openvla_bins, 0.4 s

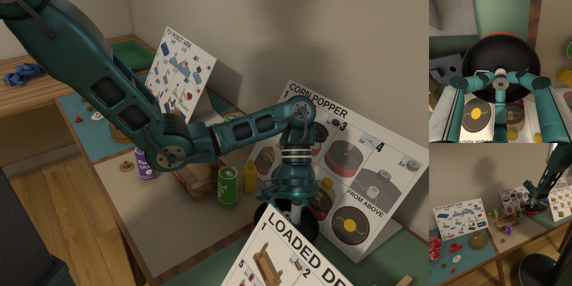R 167 167 721, 1 80 60, 0 -60 80, 23, tips 0 -19 152, 18 10 152, -17 10 152. Base. Camera 1455, -1 -80 -60

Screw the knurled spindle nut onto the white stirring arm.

128 128 128 128 126 126 46 128 125 129 131 130 129 126 130 129 128 128 128
